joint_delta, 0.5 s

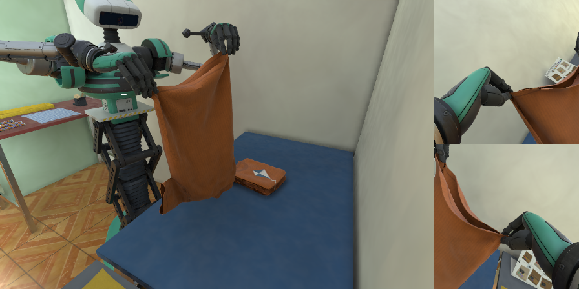R joints 120 66 -114 112 -125 22 -123, 575 -161 477, 49 35 -80, 76 27 59, 0, tips 16 42 125, 22 55 127, 3 45 125, -12 47 122, -27 49 109. L joints 68 54 -42 114 49 -47 32, 569 124 563, 63 -31 -71, -63 32 -71, 0, tips 15 -43 124, 22 -49 125, 5 -50 126, -12 -47 122, -28 -49 109. Torso joints 370. Base. Camera 1094 -450 585, -64 65 -41, 71 70 1

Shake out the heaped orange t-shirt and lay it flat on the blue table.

R533507525526425520539500t507546470i496471485m502488492r500501500l500500500 L484529509509501510500500t507455470i496527485m500515491r500499500l500500500
